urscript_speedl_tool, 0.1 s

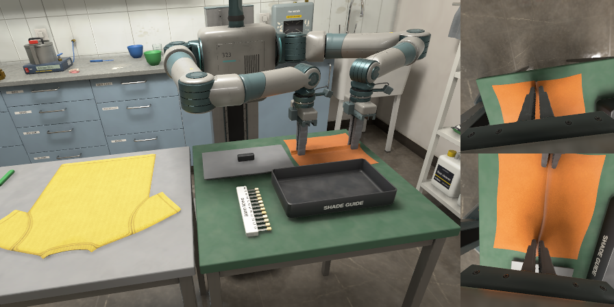R 218 510 922, 0 100 0, 13 0 -99, 7. L 407 510 947, 0 100 0, 13 0 -99, 9. Base. Camera 524, -3 48 88, 100 5 0

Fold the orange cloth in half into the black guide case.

speedl(in_tool([0.000, 0.000, 0.000, 0.00, 0.00, 0.00]), a=5) # right
rq_move(247) # right
speedl(in_tool([0.000, 0.000, 0.000, 0.00, 0.00, 0.00]), a=5) # left
rq_move(242) # left
set_base([0.000, 0.000, 0.00])
